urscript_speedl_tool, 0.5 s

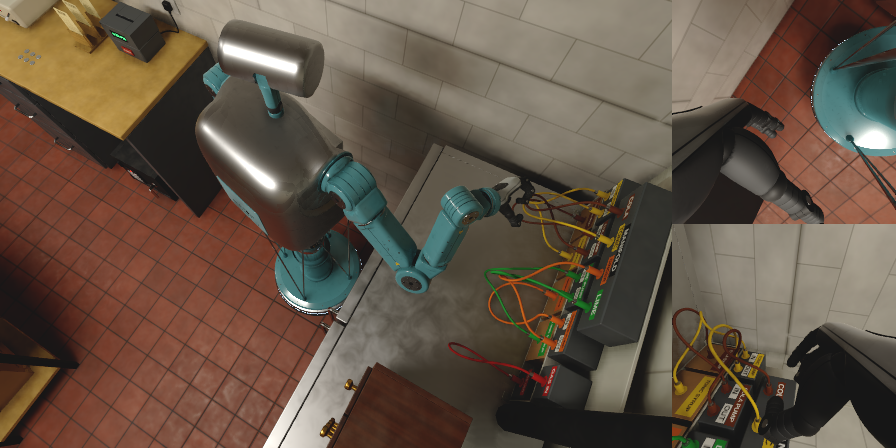R 422 899 409, 76 58 -29, 45 -16 88, 28, tips 16 17 107, 16 77 108, 7 44 75. L -290 1625 833, -50 66 -56, -34 -75 -57, 96, tips 15 12 123, 21 -106 124, 4 -106 125. Base. Camera 2282, -4 92 39, 100 5 0

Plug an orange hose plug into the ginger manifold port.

halt
